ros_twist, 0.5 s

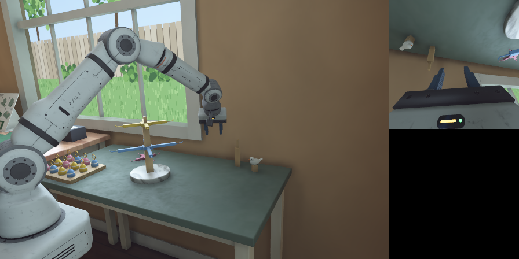R 752 -202 193, 52 23 -83, -39 92 1, 48. Camera -278 -691 487, 84 48 -24, 48 -88 -5

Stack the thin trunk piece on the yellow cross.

twist: {linear: {x: 0.105, y: -0.131, z: -0.083}, angular: {x: 0.04, y: -0.15, z: -0.28}}
gripper: {position: 0.048}
